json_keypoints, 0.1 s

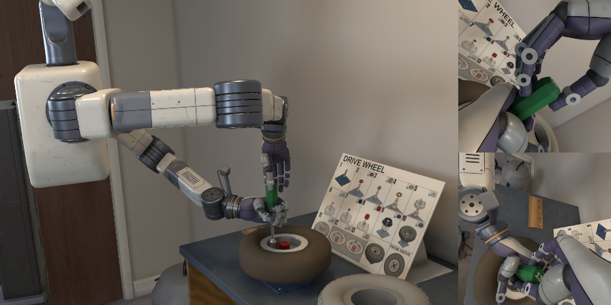R 543 -56 1107, -11 -32 -94, 30 89 -34, 25, tips 15 27 124, 22 67 125, 4 68 125, -12 63 122, -28 65 110. L 559 -114 1052, 23 -97 -3, -97 -23 5, 10, tips 8 -8 123, 19 -32 83, 6 -33 83, -9 -31 79, -18 -32 71. Base. Camera 86 -1429 1562, 24 94 -24, 96 -26 -6
{"right": {"points": [556.8, -17.1, 1219.3, 536.4, -75.9, 1114.2, 550.1, -35.6, 1098.8], "thumb": [15.3, 27.3, 123.6], "index": [21.7, 66.6, 125.2], "middle": [3.6, 68.4, 124.6], "ring": [-12.4, 62.7, 121.9], "little": [-27.7, 64.9, 109.6]}, "left": {"points": [531.1, 2.9, 1055.7, 544.3, -117.3, 1052.6, 573.2, -110.4, 1051.0], "thumb": [8.3, -7.5, 123.5], "index": [19.0, -31.7, 82.7], "middle": [5.6, -32.9, 82.6], "ring": [-8.7, -30.7, 78.7], "little": [-18.2, -32.5, 71.4]}, "base": [0.0, 0.0, 0.000]}

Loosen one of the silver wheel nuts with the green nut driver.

{"right": {"points": [535.2, -16.2, 1219.4, 546.3, -70.3, 1111.8, 540.3, -42.3, 1101.4], "thumb": [16.3, 43.0, 119.1], "index": [20.8, 55.3, 122.2], "middle": [4.3, 61.8, 122.4], "ring": [-12.5, 62.6, 121.9], "little": [-27.6, 64.8, 109.6]}, "left": {"points": [531.2, 2.7, 1055.9, 544.1, -117.5, 1052.7, 573.4, -110.5, 1051.1], "thumb": [8.9, -8.0, 123.5], "index": [19.0, -31.6, 82.6], "middle": [5.6, -33.3, 82.2], "ring": [-8.9, -30.4, 77.9], "little": [-17.6, -32.6, 72.1]}, "base": [-0.2, -0.1, 0.000]}
